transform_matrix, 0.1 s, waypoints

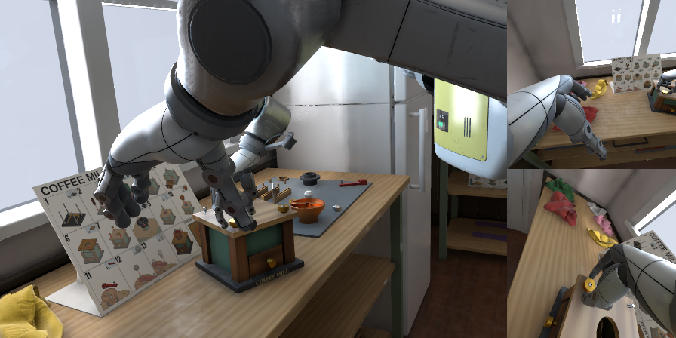R 565 -66 156, 1 -1 -100, 89 45 0, 19, tips 14 26 134, 16 76 135, 6 47 80, -11 43 71. L 582 418 343, -9 -50 -86, -94 33 -10, 104, tips 9 10 133, 25 -112 135, 6 -113 135, -11 -113 131. Base. Camera 514 845 473, 0 -97 -23, -100 2 -8
right matrix: -0.447 0.895 0.007 0.565 0.895 0.447 -0.011 -0.066 -0.013 0.001 -1.000 0.156; gripper: 0.019; thumb: 0.014 0.026 0.134; index: 0.016 0.076 0.135; middle: 0.006 0.047 0.080; ring: -0.011 0.043 0.071
left matrix: -0.336 -0.937 -0.091 0.582 -0.796 0.334 -0.504 0.418 0.503 -0.097 -0.859 0.343; gripper: 0.104; thumb: 0.009 0.010 0.133; index: 0.025 -0.112 0.135; middle: 0.006 -0.113 0.135; ring: -0.011 -0.113 0.131
base: 0.000 0.000 0.000

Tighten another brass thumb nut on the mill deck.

right matrix: -0.454 0.891 0.002 0.566 0.891 0.454 -0.001 -0.066 -0.002 0.001 -1.000 0.156; middle: 0.007 0.047 0.079; ring: -0.011 0.043 0.070
left matrix: -0.335 -0.938 -0.091 0.582 -0.797 0.334 -0.504 0.419 0.503 -0.097 -0.859 0.342
base: 0.000 0.000 -0.001
